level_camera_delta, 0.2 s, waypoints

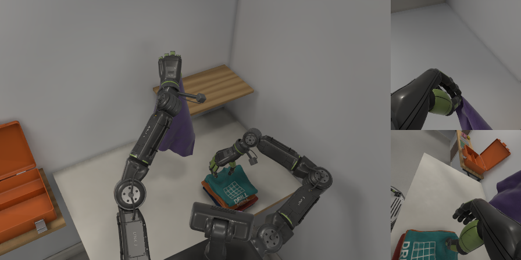R 173 1205 977, 1 100 0, -99 1 -14, 46, tips 14 17 125, 21 77 125, 4 77 125, -13 78 122, -28 80 109. L -36 728 1079, -1 47 88, 0 88 -47, 0, tips 16 -45 121, 21 -58 125, 5 -58 124, -13 -54 122, -28 -56 109. Base. Camera 1429, 3 70 72, 100 -5 0

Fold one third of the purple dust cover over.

R500500500t500500500i500499500m500499500r500500500l500499500 L500501500500500500500t501491496i499509497m499501499r500500500l500500500 B484519537
